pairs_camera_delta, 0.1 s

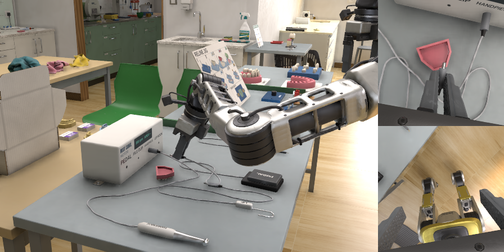R 469 -164 1105, -1 95 32, 83 -17 53, 110. L -27 75 1096, -35 83 43, 39 -29 87, 9. Camera 494, 1 -95 -32

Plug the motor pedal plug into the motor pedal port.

R: position x=+0 y=+0 z=+0 | L: position x=-47 y=+10 z=-23 rotation rx=+0.0 ry=-0.9 rz=-0.3 grip=-9
